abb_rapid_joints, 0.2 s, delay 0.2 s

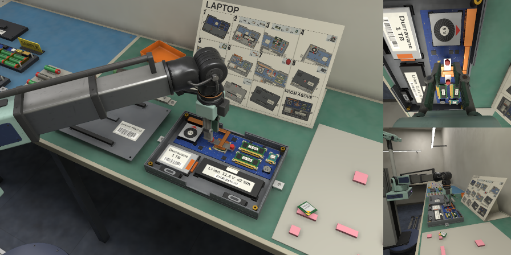R joints 48 93 139 139 0 -93 43, 546 -544 58, 0 0 -100, 100 -1 0, 26. Torso joints 577. Base. Camera -59 -847 820, 58 35 -74, 46 -88 -6
MoveAbsJ [47.6,93.3,138.9,138.9,0.0,-93.4,43.0], vmax, fine, tool0;
g_MoveTo 25.5;
Set_torso [576.5];
Set_base [0.0,0.0,0.0];

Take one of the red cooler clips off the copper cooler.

MoveAbsJ [47.6,91.5,138.9,138.9,0.0,-91.6,42.9], vmax, fine, tool0;
g_MoveTo 21.5;
Set_base [0.0,-0.2,0.0];
